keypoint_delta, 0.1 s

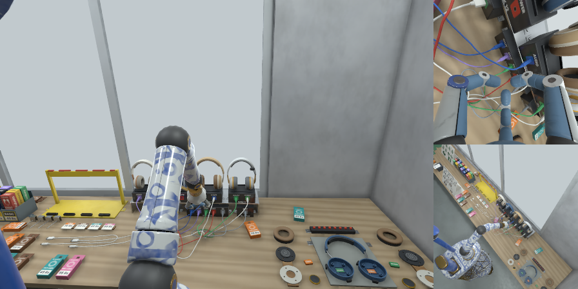R -118 644 964, -2 82 57, 83 -30 47, 19, tips 0 -18 133, 16 8 132, -15 9 132. Base. Camera 784, -1 33 94, 100 4 0

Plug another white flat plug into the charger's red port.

R465481477469508468461508492t500499500i501500500m499500500 B500500500
